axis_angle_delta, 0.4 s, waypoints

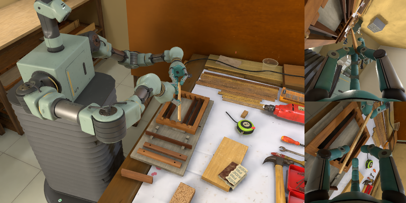R 510 110 148, 33 63 -70, 87 9 48, 32, tips 0 -24 147, 21 12 146, -21 12 146. L 501 251 124, 27 -96 -12, 88 19 44, 3, tips 0 13 147, 6 -5 145, -5 -5 145. Base. Camera 668 -801 911, -21 73 -65, 96 27 -1

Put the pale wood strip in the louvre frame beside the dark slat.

right position: 1.9 3.1 -3.6; rotation: 0.24 0.89 0.38 3.9; gripper: 3.2; thumb: 0.0 0.0 0.0; index: 0.0 0.0 0.0; middle: 0.0 0.0 0.0
left position: 0.0 0.0 0.0; rotation: -0.43 0.50 0.75 0.1; gripper: 0.0; thumb: 0.0 -1.2 -0.6; index: -1.0 0.7 -0.6; middle: 1.0 0.8 -0.7
base: 0.0 0.0 0.0
